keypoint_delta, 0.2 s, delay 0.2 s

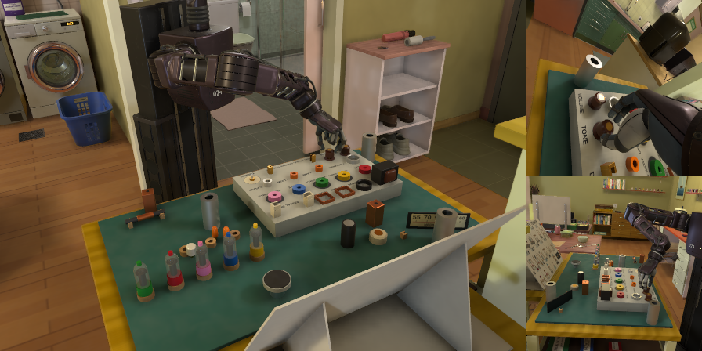R 171 551 1140, 1 100 0, 95 -1 -31, 27, tips 13 19 104, 20 59 105, 5 59 105, -8 36 48, -19 35 43. Base. Camera 640, -2 49 87, 100 4 0

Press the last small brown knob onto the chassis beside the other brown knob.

R501492500494500502503501499t500499500i500501501m501501500r500500506l501497505
